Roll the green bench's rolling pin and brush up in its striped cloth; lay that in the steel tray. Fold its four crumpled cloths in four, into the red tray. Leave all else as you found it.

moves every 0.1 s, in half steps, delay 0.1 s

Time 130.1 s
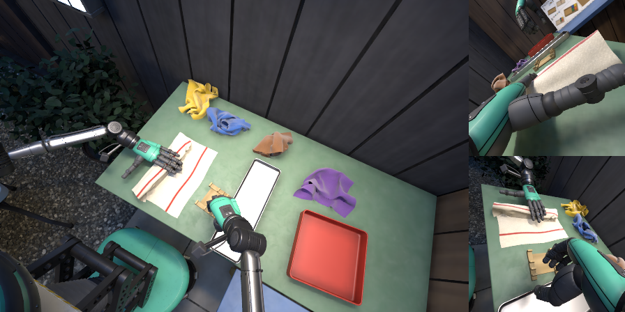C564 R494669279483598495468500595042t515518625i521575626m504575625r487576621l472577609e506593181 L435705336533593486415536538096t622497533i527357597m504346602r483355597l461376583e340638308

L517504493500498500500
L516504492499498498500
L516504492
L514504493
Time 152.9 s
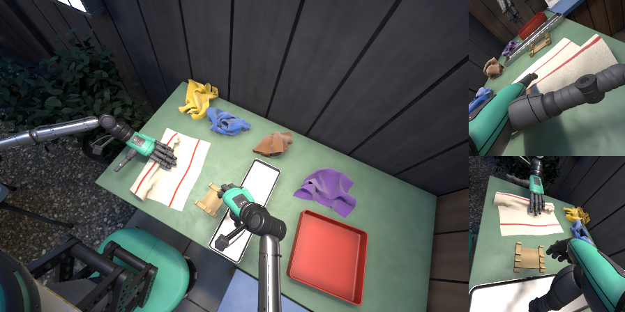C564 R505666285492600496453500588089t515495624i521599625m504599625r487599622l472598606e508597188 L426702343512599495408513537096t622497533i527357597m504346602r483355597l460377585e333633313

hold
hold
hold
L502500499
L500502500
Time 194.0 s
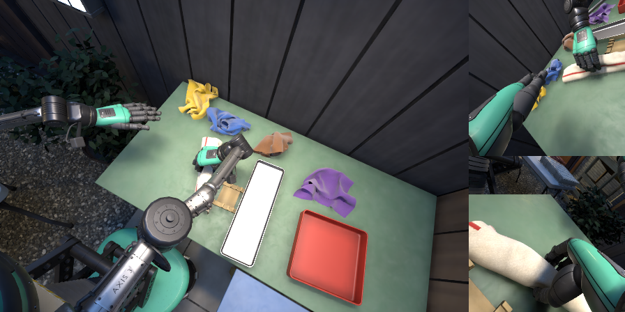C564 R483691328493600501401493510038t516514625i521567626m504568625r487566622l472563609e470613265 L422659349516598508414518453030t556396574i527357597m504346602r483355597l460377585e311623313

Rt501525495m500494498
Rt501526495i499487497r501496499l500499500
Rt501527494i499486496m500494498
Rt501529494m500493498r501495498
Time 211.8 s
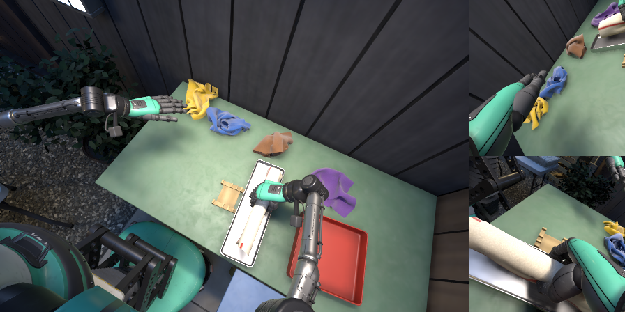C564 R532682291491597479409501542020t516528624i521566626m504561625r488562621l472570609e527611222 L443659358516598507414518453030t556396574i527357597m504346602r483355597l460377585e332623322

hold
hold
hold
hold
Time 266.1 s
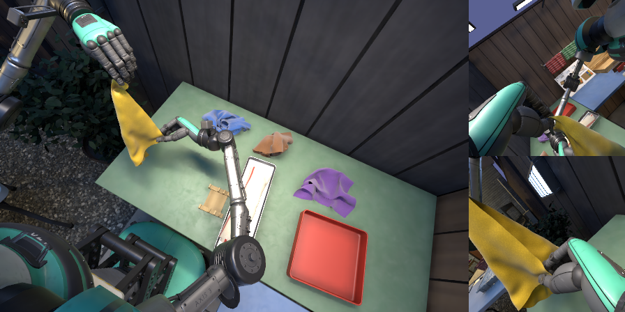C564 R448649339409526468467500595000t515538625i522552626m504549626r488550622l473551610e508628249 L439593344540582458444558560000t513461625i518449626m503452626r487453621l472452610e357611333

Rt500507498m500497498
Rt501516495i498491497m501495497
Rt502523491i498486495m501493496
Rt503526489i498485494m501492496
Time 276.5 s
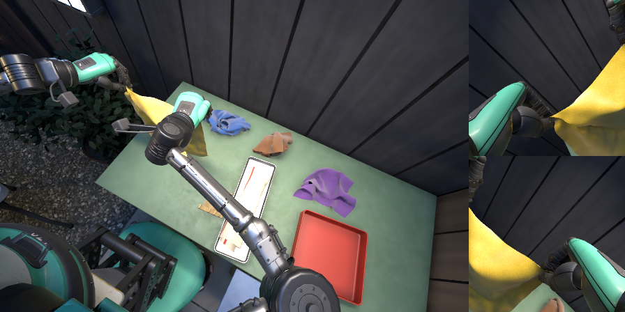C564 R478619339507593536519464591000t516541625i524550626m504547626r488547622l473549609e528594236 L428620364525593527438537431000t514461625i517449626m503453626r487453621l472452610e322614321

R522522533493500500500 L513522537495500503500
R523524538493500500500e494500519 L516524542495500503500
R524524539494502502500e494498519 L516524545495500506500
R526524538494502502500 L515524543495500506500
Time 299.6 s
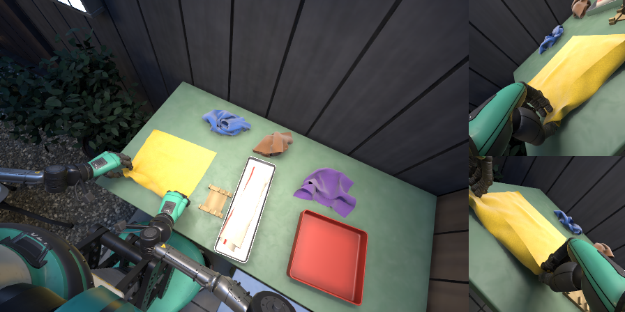C564 R458690295504598520520480596000t516541625i524550626m504548626r488547622l473549609e522623220 L406692326513598515435520427018t515470624i521436625m504437625r487439621l472436610e303621297

Li500501500
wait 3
L498500497502500499500
L493502493
L488504489502500496500
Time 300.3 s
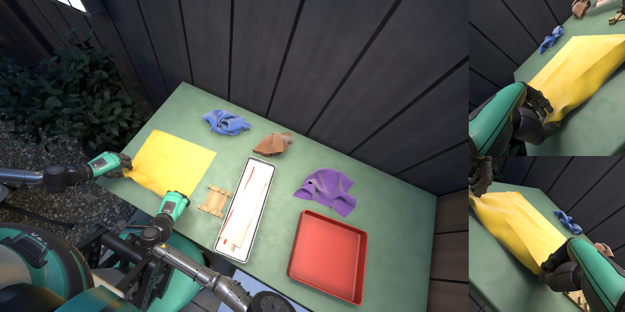C564 R458690295504598520520480596000t516541625i524550626m504548626r488547622l473549609e522623220 L406692326514598516435521427017t515469624i521437626m504437625r487437621l472435610e303621297

L483504485504500495500
L480502482504500495500
L480500477502500496500
L478500479503500498500
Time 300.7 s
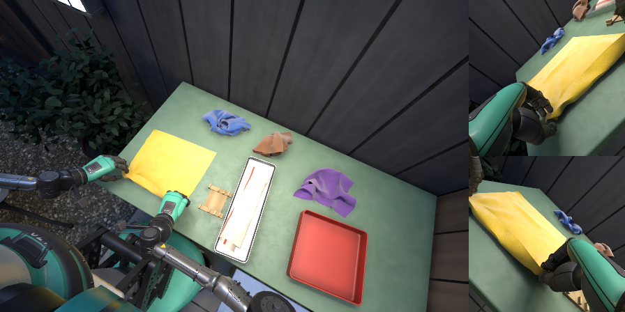C564 R458690295504598520520480596000t516541625i524550626m504548626r488547622l473549609e522623220 L402693323516597518436524427017t515469624i521437626m504437625r487437621l472435610e301618295

L478498479503500498500
L480498482503500498500
L482496484
L487498487502500499500
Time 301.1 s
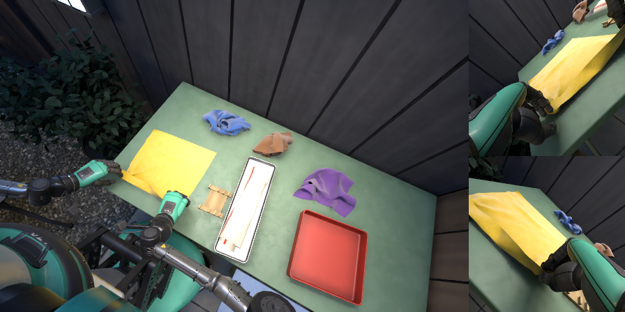C564 R458690295504598520520480596000t516541625i524550626m504548626r488547622l473549609e522623220 L398693319518596520436527428017t515469624i521437626m504437625r487437621l472435610e298614294

L492498491
L495498496
hold
L500500500
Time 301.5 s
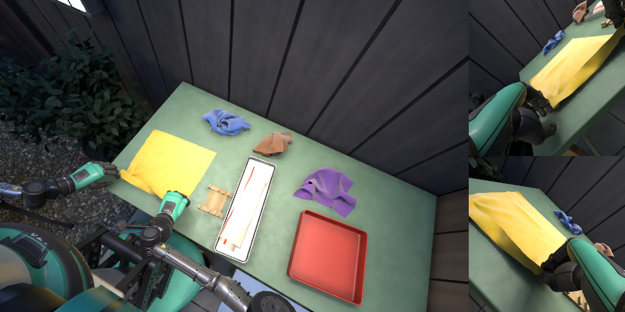C564 R458690295504598520520480596000t516541625i524550626m504548626r488547622l473549609e522623220 L396692317519596521436528428017t515469624i521437626m504437625r487437621l472435610e297611294

hold
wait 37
L499492498498498501500
L499486498497496502500
L499478498495494503500
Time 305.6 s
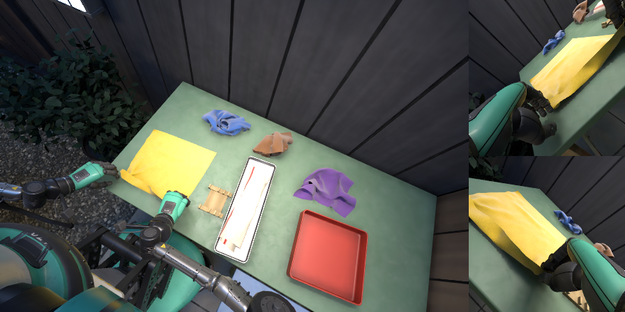C564 R458690295504598520520480596000t516541625i524550626m504548626r488547622l473549609e522623220 L396692317518596520436527428017t515469624i521437626m504437625r487437621l472435610e297611294

L498474501495492506500
L502472506493490507500
L505474514490490507500
L507478522492492506500
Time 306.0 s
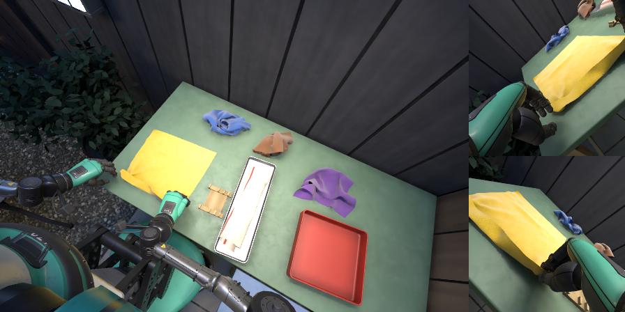C564 R458690295504598520520480596000t516541625i524550626m504548626r488547622l473549609e522623220 L396687318513598516440521423017t515469624i521437626m504437625r487437621l472435610e297609296

L508482526492494506500
L510488525493494504500
L509492520
L505496511499498503500
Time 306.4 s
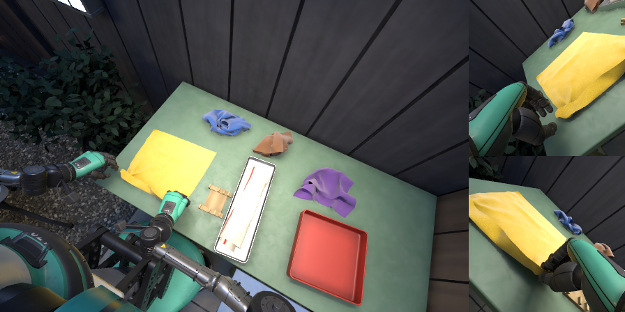C564 R458690295504598520520480596000t516541625i524550626m504548626r488547622l473549609e522623220 L398683322509599512443515419017t515469624i521437626m504437625r487437621l472435610e298610298

hold
hold
hold
Lt500502500i500498500m500498500r500497500l500497500
Lt500508500i500492500m500492500r500492500l500492500
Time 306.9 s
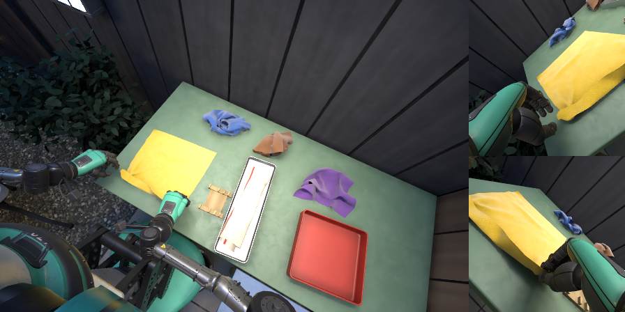C564 R458690295504598520520480596000t516541625i524550626m504548626r488547622l473549609e522623220 L398683323508599512444514419017t515469624i521437626m504437625r487437621l472435610e299611298

Lt500513500i500487500m500487500r500487500l500486500
Lt500512500i500488500m500488500r500489500
Lr500493500l500493499
hold
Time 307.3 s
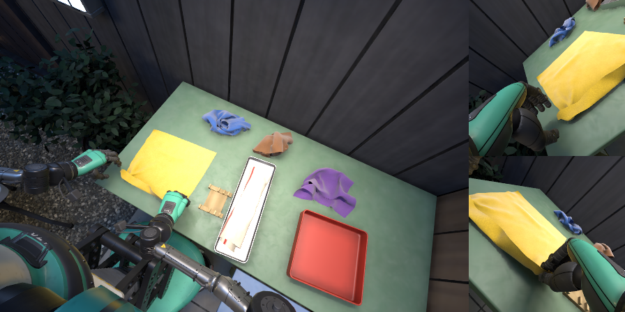C564 R458690295504598520520480596000t516541625i524550626m504548626r488547622l473549609e522623220 L398683323508599512444514419043t515482624i521424626m504424625r487424622l472421610e299611298

hold
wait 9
L502506503498498501500
L506512505498496501500
L508518509497494502500
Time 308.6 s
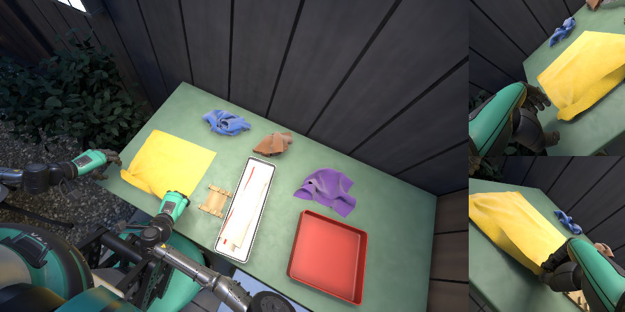C564 R458690295504598520520480596000t516541625i524550626m504548626r488547622l473549609e522623220 L398683323508599511444514418046t515484624i521422626m504422625r487422622l472420609e299612298

L511524512497492502500
L511526512494490502500
L510528508495490503500
L506524505495490503500
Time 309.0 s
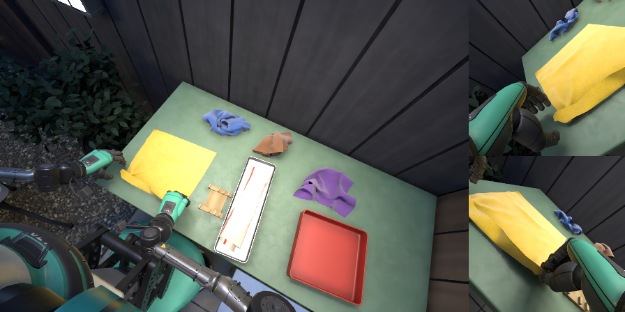C564 R458690295504598520520480596000t516541625i524550626m504548626r488547622l473549609e522623220 L400688326506599509448510415047t515484624i521422626m504422625r487422622l472420609e302619297

L504522502497492502500
L501516502498494501500
L502512499500494500500
L500510500500496500500
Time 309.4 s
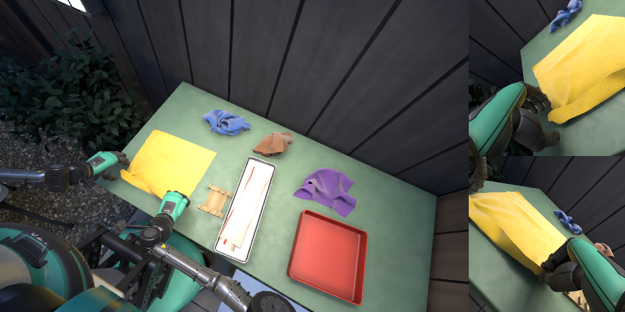C564 R458690295504598520520480596000t516541625i524550626m504548626r488547622l473549609e522623220 L401693326504600506453507412047t515484624i521422626m504422625r487422622l472420609e305625296

hold
L500502500
hold
hold
hold
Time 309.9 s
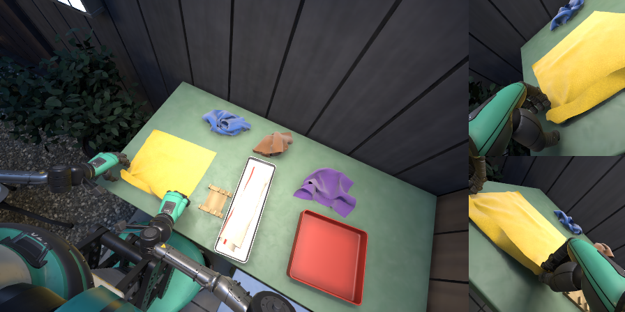C564 R458690295504598520520480596000t516541625i524550626m504547626r488547622l473549609e522623220 L401694326503600506455507411046t515484624i521422626m504422625r487422622l472420609e305626295

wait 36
Lt500499500i500501500m500501500l500502500
Lt500494500i500505500m500505500r500505500l500506500
Ll500506500
L500500500500498500500i500506500m500505500r500505500l500506500
Lt500496500i500506500m500505500r500505500l500506500
Li500506500m500505500r500505500l500506500
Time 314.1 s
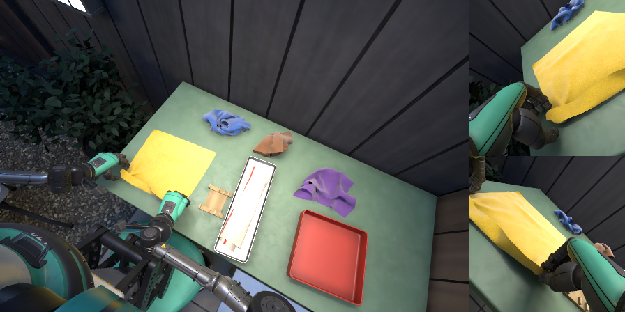C564 R458690295504598520520480596000t516541625i524550626m504547626r488547622l473549609e522623220 L401694326503600506456507411035t515478624i521429626m504428625r487428622l472427609e305626295

Lt500496500i500506500m500505500r500505500l500505500
Lt500496500i500506500m500505500r500505500l500505500
Lt500496500i500506500m500505500r500505500l500505500
Lt500496500i500506500m500505500r500505500l501505500
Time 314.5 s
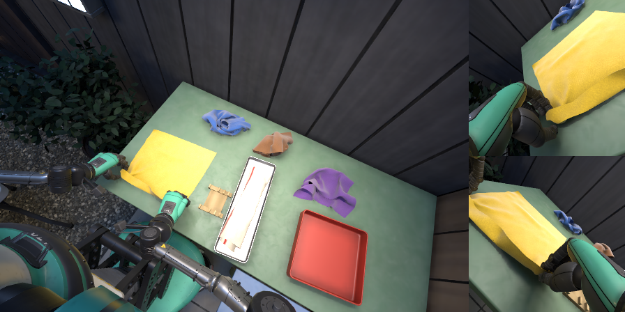C564 R458690295504598520520480596000t516541625i524550626m504547626r488547622l473549609e522623220 L401694326503600506456507411023t515474624i521436626m504434625r487434622l472434609e305626295

Lt500496500i500506500m500505500r500505500l501505500
Lt500495500i500506500m500505500r500505500l500505500
Lt500495500i500506500m500505500r500505500l500504500
Lt500495500i500507500m500505500r500505500l500504500
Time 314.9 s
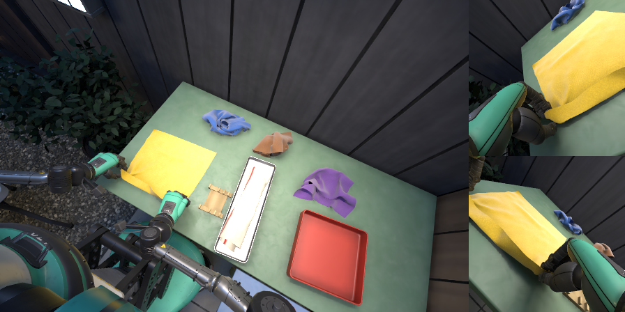C564 R458690295504598520520480596000t516541625i524550626m504547626r488547622l473549609e522623220 L401694326503600506456507411011t515469624i521444626m504441625r487441622l472441609e305626295

L500500500t500495500i500507499m500505500r500505500l500505500
Lt500495500i500507498m500506500r500505500
L500502500t500495500m500506500r500505500l500505500
Lt500494500m500506500r500505500l500505500
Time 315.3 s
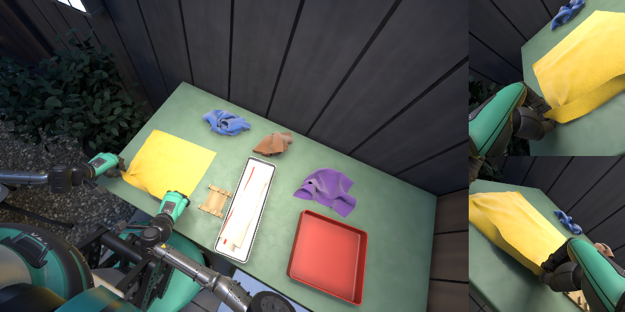C564 R458690295504598520520480596000t516541625i524550626m504547626r488547622l473549609e522623220 L401695326503600506456507411000t515464625i522451625m504447626r487447622l472446609e305626295

Lt500493499m500505499r500506500
Lt501492499r500504500
L500502500t501492499
hold
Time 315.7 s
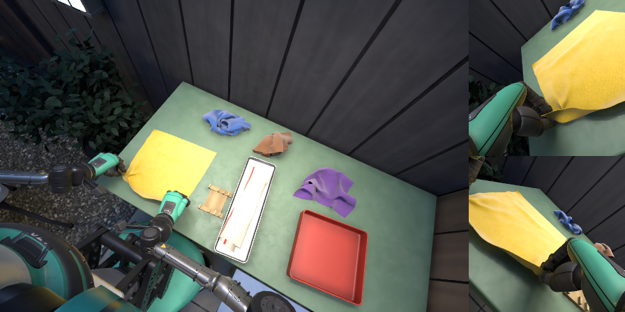C564 R458690295504598520520480596000t516541625i524550626m504547626r488547622l473549609e522623220 L401695326503600506456507411000t514460625i522451625m503452625r487453622l472451609e305626295

Lt501495498i499501499
Lt502490497i499504499m501503499
Lt502487495i499506498m501504498
hold
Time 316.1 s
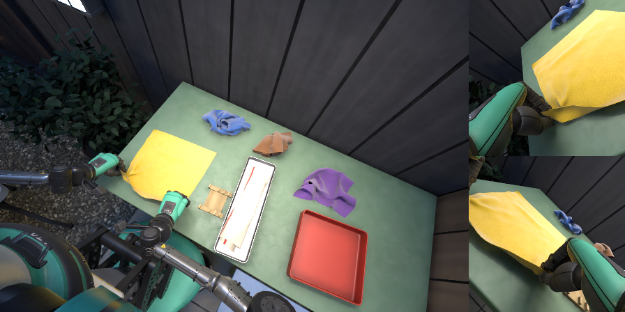C564 R458690295504598520520480596000t516541625i524550626m504547626r488547622l473549609e522623220 L401695326503600506456507411000t514458625i522450626m504452626r487453622l472451609e306627295

hold
L500500500i499505498
L500502500
hold
hold
hold
hold
L500500500
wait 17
R501492502 L500490500500504500500t503486495i499506498m500505498
R502484506498500501500 L498480501500506500500t503479492i499510496m501507497
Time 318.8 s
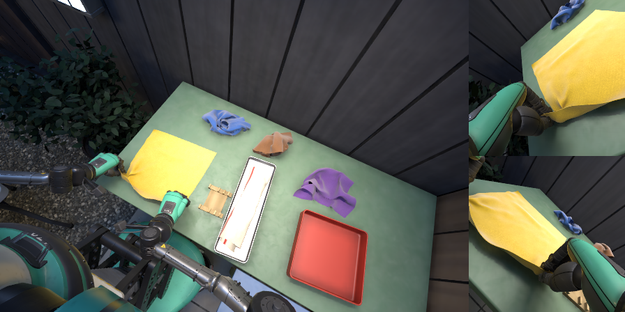C564 R458690295504598520520480596000t516541625i524550626m504547626r488547622l473549609e522623220 L401695326503600506455507411000t514458625i521452625m504452626r487453622l472451609e306627295

R505474511496500501500 L498466501500508500500t504477490i498511495
R507466514496500501500 L499458503502512499500
R509458520494502502500 L501450504502514499500
R511456524494502502500e510476518 L499448506500516500500
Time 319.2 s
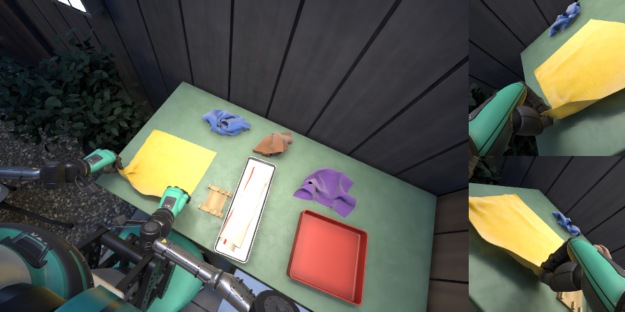C564 R459684297503598517520482596000t516541625i524550626m504547626r488547622l473549609e523620221 L401688327504600507449508414000t513456624i519450625m505451626r487453622l472451609e304622297

R515460529491502501500 L503450508498514501500
R517464532491502501500 L506454515498510501500
R517466536489500502500 L511458524497506502500
R519466538489500502500 L514460532495506503500
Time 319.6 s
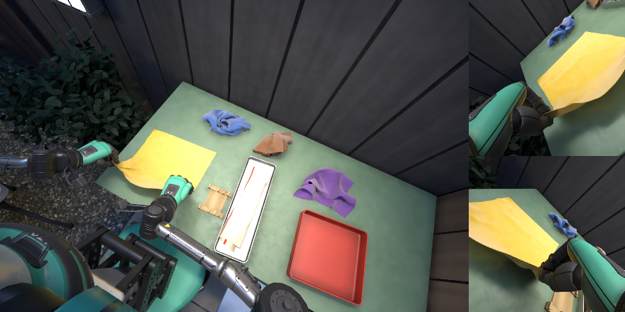C564 R462676303502599511522488597000t516541625i524550626m504547626r488547622l473549609e525616225 L402678329504600506442507419000t513456624i519449626m505451626r487453622l472451609e301614300

R521468541489500502500 L520464540493506504500
R522472543491500501500 L524466546495506503500
R522476543491500501500 L525472548495504503500
R519480538492500503500e501480523 L523478545497504502500
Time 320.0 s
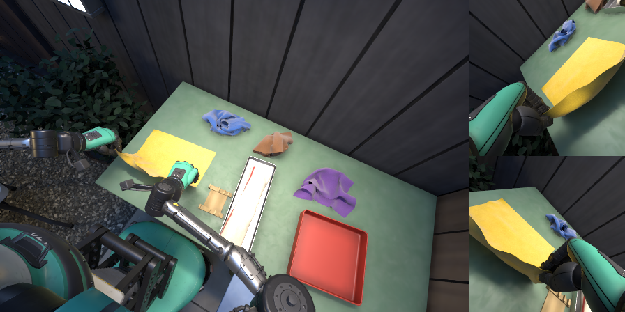C564 R466670311501600504522496598000t516541625i524550626m504548626r488547622l473549609e526612229 L406670337501600502439502421000t513456624i519449626m505451626r487453622l472451609e305615304

R514486532494500502500 L517484536
R510492522 L514488527498502501500
R507496510
R502498503500500500500 L502498503
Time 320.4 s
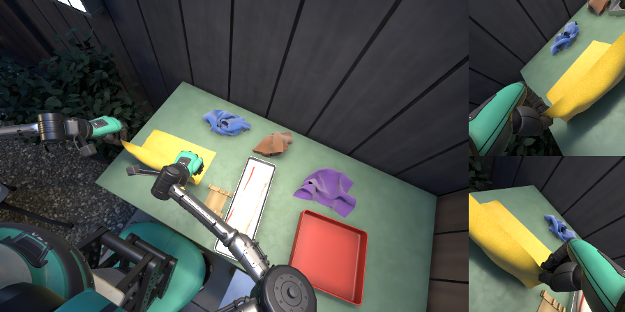C564 R469668317500600500522500598000t516541625i524550626m504548626r488547622l473549609e526609233 L409668344500600500437500422000t513456624i519449626m505451626r487453622l472451609e310619308

hold
L500500500
hold
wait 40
R504500507498500501500 L504502507498500501500
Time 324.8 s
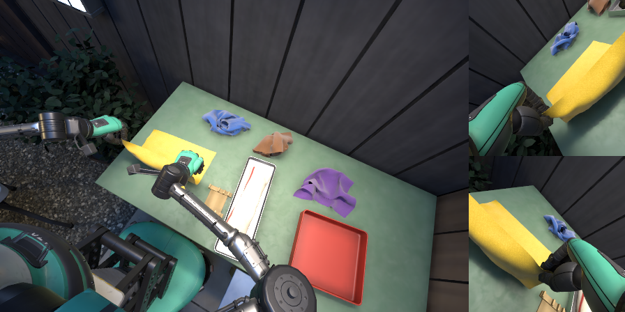C564 R469668317500600500522500598000t516541625i524550626m504548626r488547622l473549609e526609233 L410667344500600500437500422000t513456624i519449626m505451626r487453622l472451609e310619308

R507502514496500501500 L507504514497500502500
R511506524493500500500 L511506524496500505500
R516510530491500501500 L516510530495500506500
R520514537489500502500 L520514540493500507500
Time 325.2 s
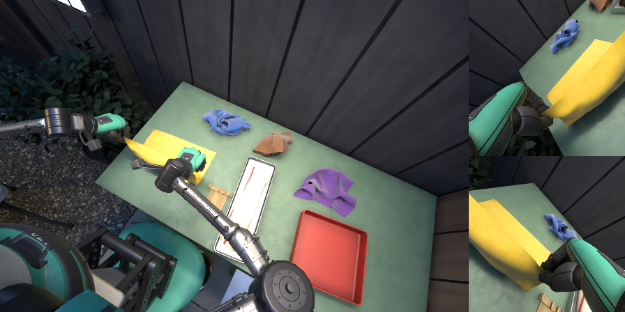C564 R471669320499600497522503598000t516541625i524550626m504548626r488547622l473549609e525609235 L411669347498600497437496422000t513456624i519449626m505451626r487453622l472451609e313622309

R523516540488500503500 L521518541490500507500
R521520541488500503500 L521520541490500507500
R520520540487500502500 L520522540491500508500
R519522538488500501500e483498536 L521522539491500508500
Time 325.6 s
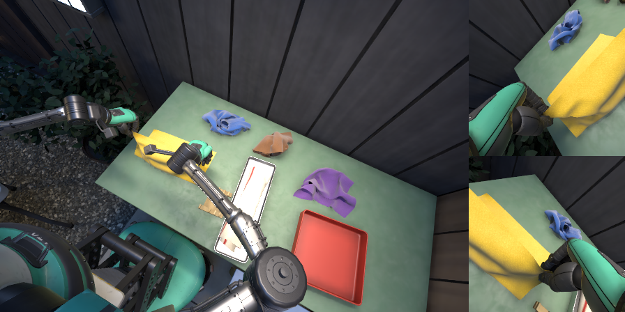C564 R475672328497599488521513597000t516541625i524550626m504548626r488547622l473549609e523609241 L415673356492599490438488423000t513456624i519449626m505451626r487453622l472451609e322627313

R519524538489500502500 L520522537491498508500
R519526538488500503500 L518526534491498508500
R517530536487500502500 L515530533490498510500
R516532535487498502500 L515532533488496508500
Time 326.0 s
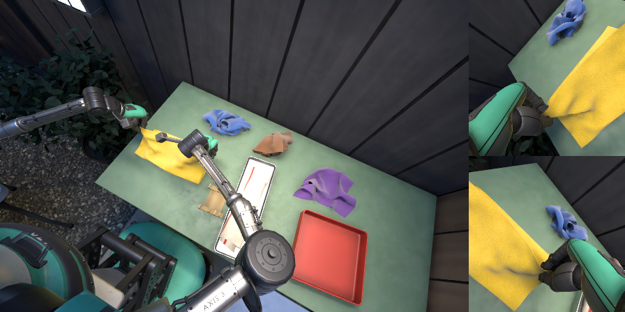C564 R479678336495598478521522595000t516542625i524550626m504548626r488547622l473549609e519610248 L419678363486598483440478423000t513456624i519449626m505451626r487453622l472451609e332630317

R515534533488498503500 L514532532490496507500
R515532529489500502500 L514532527493498507500
R511528524491500501500 L511528524493498507500
R508522519493500500500 L508522516
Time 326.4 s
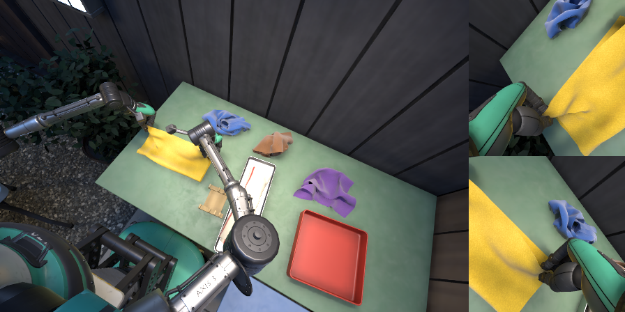C564 R482685342494595470520531593000t516542625i524551626m504548626r488547622l473549609e513612256 L422685369481595475443469424000t513456624i519449626m505451626r487453622l472451609e342631320

R506516513496500501500 L505516511497498502500
R503508505
hold
hold
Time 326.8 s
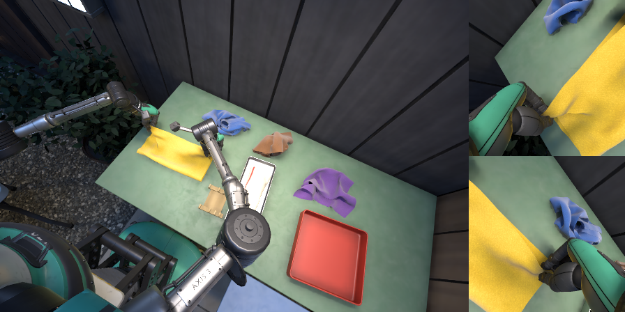C564 R483687344493594467519534592000t516542625i524551626m504548626r488547622l473549609e510613259 L423688371480594472444466424000t513456624i519449626m505451626r487453622l472451609e347632321

L500500500
hold
hold
hold
hold
